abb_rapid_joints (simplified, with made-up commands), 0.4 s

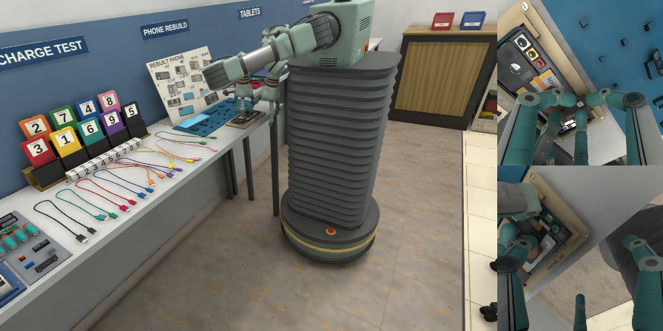R joints 81 -17 -109 108 -145 98 84, 290 165 812, 21 6 -98, -94 -26 -22, 140, tips 0 -78 146, 68 39 146, -67 39 146. L joints 69 44 -88 124 -147 105 45, 405 181 817, 8 0 -100, 100 -4 8, 17, tips 0 18 132, 14 -7 132, -15 -6 131. Torso joints 349. Base. Camera -328 1200 1310, 49 -68 -54, -84 -54 -8
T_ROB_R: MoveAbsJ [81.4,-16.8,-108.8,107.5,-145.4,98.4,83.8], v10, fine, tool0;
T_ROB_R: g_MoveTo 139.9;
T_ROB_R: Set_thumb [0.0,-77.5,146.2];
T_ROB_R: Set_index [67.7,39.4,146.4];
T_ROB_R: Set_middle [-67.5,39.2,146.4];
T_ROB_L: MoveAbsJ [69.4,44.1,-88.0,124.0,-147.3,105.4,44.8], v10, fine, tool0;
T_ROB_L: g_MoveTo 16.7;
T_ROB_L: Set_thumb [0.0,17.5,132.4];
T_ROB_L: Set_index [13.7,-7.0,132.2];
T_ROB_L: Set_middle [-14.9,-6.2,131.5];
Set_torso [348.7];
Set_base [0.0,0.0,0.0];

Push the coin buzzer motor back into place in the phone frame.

T_ROB_R: MoveAbsJ [81.6,-15.9,-106.3,105.4,-139.5,97.9,79.0], v30, fine, tool0;
T_ROB_R: g_MoveTo 119.8;
T_ROB_R: Set_thumb [0.0,-48.5,150.8];
T_ROB_R: Set_index [67.2,39.5,146.3];
T_ROB_R: Set_middle [-67.2,39.4,146.2];
T_ROB_L: MoveAbsJ [69.5,44.1,-88.1,124.2,-147.5,105.7,44.9], v10, fine, tool0;
T_ROB_L: g_MoveTo 1.7;
T_ROB_L: Set_thumb [0.0,15.1,131.4];
T_ROB_L: Set_index [10.6,-5.4,129.4];
T_ROB_L: Set_middle [-10.3,-5.3,129.4];
